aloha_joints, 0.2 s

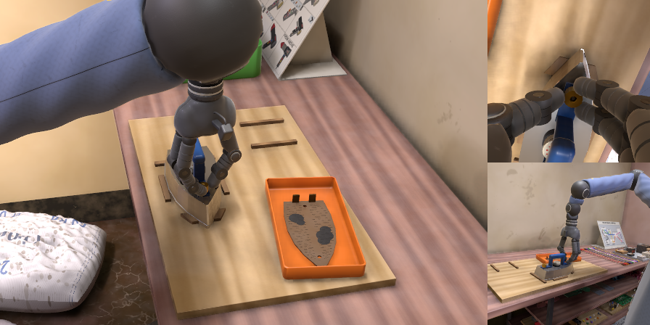R joints 127 39 -117 129 -70 20 -8, 595 -176 89, 0 0 -100, -100 -7 0, 10, tips 0 -16 176, 15 14 178, -15 18 179. Torso joints 551. Base. Camera 220 -1218 830, 34 78 -53, 93 -38 3
[2.213, 0.686, -2.049, 2.245, -1.229, 0.342, -0.138, 0.06, 0.000, -0.016, 0.176, 0.015, 0.014, 0.178, -0.015, 0.018, 0.179, 0.551, 0.000, 0.000, 0.000]

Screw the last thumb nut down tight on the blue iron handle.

[2.213, 0.685, -2.048, 2.246, -1.228, 0.341, -0.133, 0.11, 0.000, -0.020, 0.176, 0.015, 0.018, 0.178, -0.015, 0.022, 0.179, 0.551, 0.000, 0.000, 0.000]
